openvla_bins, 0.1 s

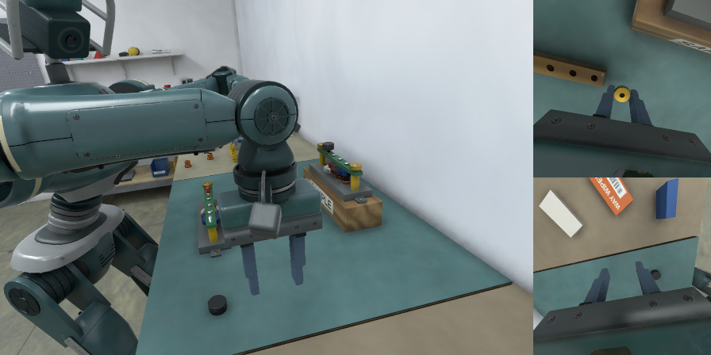R 11 127 371, 9 92 37, -97 16 -17, 46. L 22 -9 883, 9 92 38, 24 35 -91, 26. Base. Camera 384, -8 -92 -37

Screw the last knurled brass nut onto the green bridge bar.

128 128 128 128 128 128 107 119 131 111 128 119 124 1 128 128 128
